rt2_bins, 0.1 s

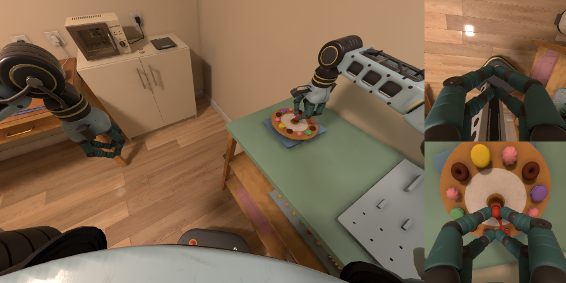R 578 -300 81, 3 -9 -100, 96 27 1, 7, tips 18 -10 130, 19 12 131, -19 5 130, -19 -5 130. L 322 316 122, 0 -1 -100, 64 -77 1, 0, tips 18 5 130, 19 -8 131, -19 -7 131, -19 7 131. Base. Camera 125 9 456, 60 6 -80, 11 -99 0

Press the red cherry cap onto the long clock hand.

0 128 128 130 128 128 128 255 128 127 129 128 130 129 128 129 129 128 127 130 128 128 128 128 128 128 255 128 128 128 128 128 128 128 128 128 128 128 128 128 128 128
